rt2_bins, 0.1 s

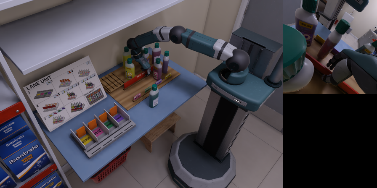R 167 -552 918, -13 -15 -98, -1 99 -15, 29, tips 15 25 124, 21 69 125, 4 69 125. Base. Camera 1068 343 2022, -48 -50 -72, -72 69 1

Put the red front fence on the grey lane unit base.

0 128 128 128 128 128 128 195 128 129 128 128 127 128 128 127 128 128 128 128
